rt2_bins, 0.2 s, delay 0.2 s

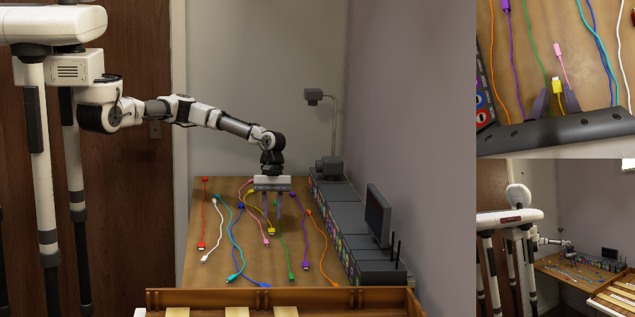R 735 6 55, -1 -36 -93, -100 3 0, 29. Base. Camera 590 -1668 728, 2 96 -28, 100 -2 1

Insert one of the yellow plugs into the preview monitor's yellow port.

0 128 128 116 128 128 127 188 128 128 128
